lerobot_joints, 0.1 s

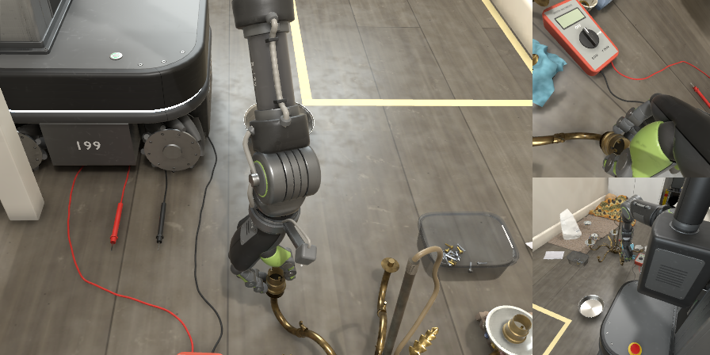R joints 89 37 -25 62 38 -43 111, 324 -501 101, 50 5 -87, -87 6 -50, 28, tips 16 29 113, 26 73 114, 7 73 114, -12 47 59, -25 44 53. Torso joints 207. Camera 268 -943 756, 6 70 -71, 100 -5 4
{"j1.pos": 88.5, "j2.pos": 36.9, "j3.pos": -24.6, "j4.pos": 61.5, "j5.pos": 37.5, "j6.pos": -42.7, "j7.pos": 111.3, "grip.pos": 33, "thumb_x.pos": 16.3, "thumb_y.pos": 28.7, "thumb_z.pos": 112.9, "index_x.pos": 25.9, "index_y.pos": 72.6, "index_z.pos": 113.8, "middle_x.pos": 6.9, "middle_y.pos": 72.5, "middle_z.pos": 113.9, "ring_x.pos": -11.6, "ring_y.pos": 46.7, "ring_z.pos": 58.7, "little_x.pos": -25.1, "little_y.pos": 44.0, "little_z.pos": 53.4, "t1.pos": 207.5}

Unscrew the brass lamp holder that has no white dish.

{"j1.pos": 89.4, "j2.pos": 38.5, "j3.pos": -22.6, "j4.pos": 61.7, "j5.pos": 29.7, "j6.pos": -38.6, "j7.pos": 88.3, "grip.pos": 16, "thumb_x.pos": 17.2, "thumb_y.pos": 41.1, "thumb_z.pos": 109.4, "index_x.pos": 24.8, "index_y.pos": 65.0, "index_z.pos": 112.9, "middle_x.pos": 6.9, "middle_y.pos": 65.6, "middle_z.pos": 111.9, "ring_x.pos": -11.6, "ring_y.pos": 46.7, "ring_z.pos": 57.5, "little_x.pos": -25.1, "little_y.pos": 44.0, "little_z.pos": 51.8, "t1.pos": 207.5}
